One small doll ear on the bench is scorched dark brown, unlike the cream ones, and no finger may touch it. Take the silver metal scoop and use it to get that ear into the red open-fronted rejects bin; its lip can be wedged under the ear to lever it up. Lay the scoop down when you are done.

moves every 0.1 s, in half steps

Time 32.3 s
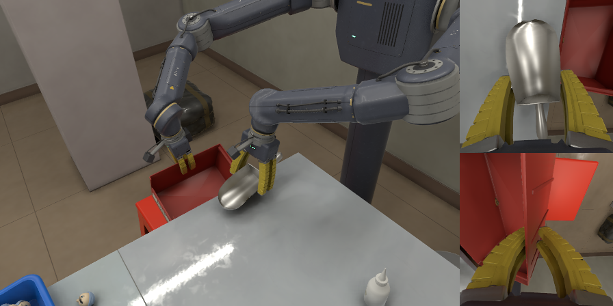C540 R449692466510598515447492585002e463611536 L501680433477597494427487567083e583593395

R480434528483500489500 L549500472499458502500
R486420522481502485500 L549500472499460502500
R492404510477502483500 L549500472500460500500
R498398499477502483500 L549502472500460500500
R503408486478508486500 L549500472502460501500
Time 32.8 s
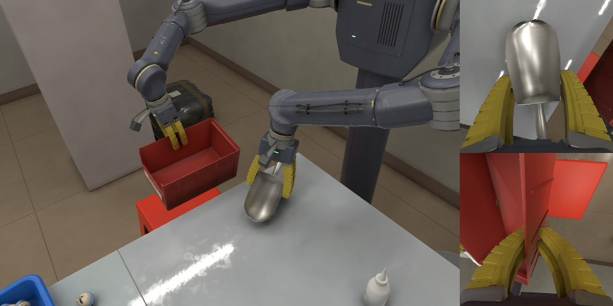C540 R446669469522598497449514585002e458602552 L514680425480597486408486537083e592592389

R509428471482514488500 L549502472499460502500
R514454453486524492500 L551500473499458502500
R517472439490530497500 L551500473499458502500
R520490429494536499500 L549500472500460500500
R521498425496538500500 L549502472500460500500
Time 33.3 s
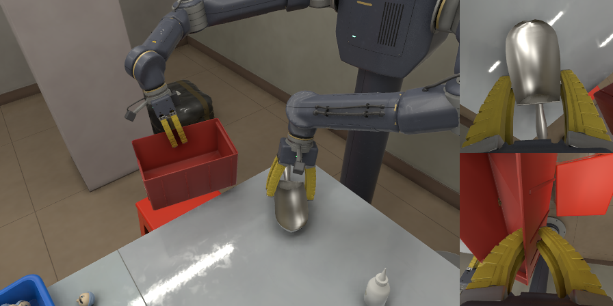C540 R450661455523596482472524593002e458602550 L527681418485597479401484501083e601593384

R522502423496540500500 L551502473498460499500
R522500421496540500500 L551502473497460501500
R522500423496540500500 L549500472497460501500e533510486
R522500423496540500500 L549500472500458500500
R522500423496540500500e518520446 L551500473500458500500
